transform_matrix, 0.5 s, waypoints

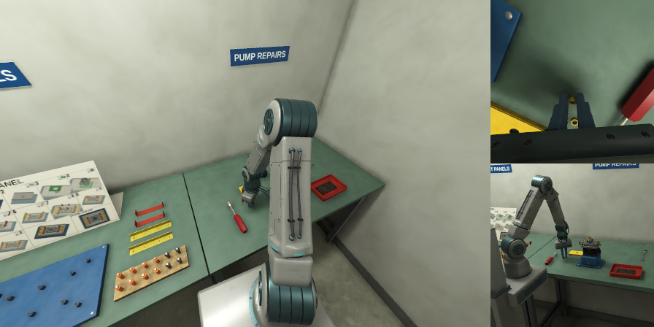R 455 -78 27, 0 0 -100, -67 75 0, 12. Base. Head -20 41. Camera 4 121 727, 71 -26 -66, -35 -94 0
matrix: -0.745 -0.667 0.001 0.455 -0.667 0.745 -0.001 -0.078 0.000 -0.001 -1.000 0.027; gripper: 0.012
base: 0.000 0.000 0.000
head: -0.354 0.715

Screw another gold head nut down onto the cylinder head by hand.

matrix: -0.029 -1.000 -0.004 0.454 -1.000 0.029 0.000 -0.109 0.000 0.004 -1.000 0.147; gripper: 0.000
